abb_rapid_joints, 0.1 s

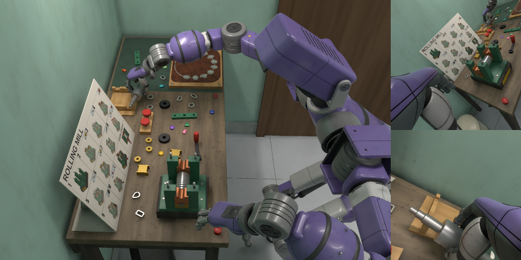R joints 118 58 -94 66 67 -50 41, 661 -460 64, 0 0 -100, 92 -39 0, 34, tips 15 22 124, 24 71 125, 6 72 125, -11 43 56. L joints 132 84 -71 113 107 -78 -7, 448 309 273, 0 0 -100, -77 64 0, 96, tips 15 12 123, 21 -106 124, 4 -106 125, -13 -107 122. Torso joints 319. Base. Camera 573 709 1095, -9 -66 -74, -99 13 -1
T_ROB_R: MoveAbsJ [117.9,58.2,-93.7,66.2,66.7,-50.5,41.3], vmax, fine, tool0;
T_ROB_R: g_MoveTo 34.1;
T_ROB_R: Set_thumb [15.1,22.2,124.2];
T_ROB_R: Set_index [23.9,71.2,125.3];
T_ROB_R: Set_middle [6.1,71.5,125.1];
T_ROB_R: Set_ring [-10.7,42.9,55.7];
T_ROB_L: MoveAbsJ [131.8,84.1,-70.9,113.0,107.2,-78.0,-7.3], vmax, fine, tool0;
T_ROB_L: g_MoveTo 96.0;
T_ROB_L: Set_thumb [15.0,12.0,123.1];
T_ROB_L: Set_index [21.1,-105.7,124.2];
T_ROB_L: Set_middle [4.0,-106.2,125.3];
T_ROB_L: Set_ring [-12.5,-106.9,121.5];
Set_torso [318.9];
Set_base [0.0,0.0,0.0];

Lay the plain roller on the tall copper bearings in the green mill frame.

T_ROB_R: MoveAbsJ [118.2,58.5,-93.6,66.6,66.8,-50.9,41.3], vmax, fine, tool0;
T_ROB_R: g_MoveTo 18.8;
T_ROB_R: Set_thumb [18.2,55.1,112.6];
T_ROB_R: Set_index [21.4,54.8,120.1];
T_ROB_R: Set_middle [5.5,54.9,118.9];
T_ROB_R: Set_ring [-10.7,42.9,55.6];
T_ROB_L: MoveAbsJ [131.8,84.3,-70.8,113.3,107.2,-77.9,-7.2], vmax, fine, tool0;
Set_base [14.6,32.3,-2.6];
